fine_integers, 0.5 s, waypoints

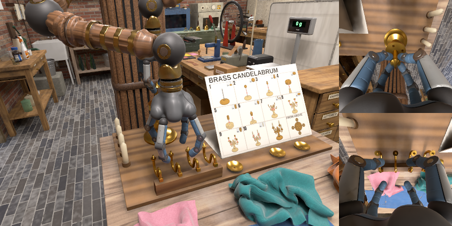R 771 -75 138, 6 0 -100, 71 70 4, 87, tips 0 -54 178, 54 0 179, 0 53 179, -54 0 179. L 505 -50 238, 0 0 -100, 72 -70 -1, 24, tips 0 22 178, 22 -1 179, -1 -22 179, -21 1 178. Base. Camera 1278 -249 515, -86 27 -44, 32 95 -4
77126,-7546,13760,11925,28485,385,8748,0,-5364,17843,5360,23,17862,-23,5344,17890,-5397,-21,17887,50544,-5005,23774,-28891,-12193,17,2382,0,2191,17763,2218,-108,17918,-142,-2152,17852,-2116,94,17795,0,0,0

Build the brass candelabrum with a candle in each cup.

77119,-7606,13747,11925,28483,385,8752,0,-5334,17836,5338,23,17854,-23,5376,17883,-5405,-21,17881,50600,-5087,23988,-28944,-12078,35,3113,0,2576,17688,2618,-49,17886,-129,-2578,17797,-2470,97,17740,-9,36,-2
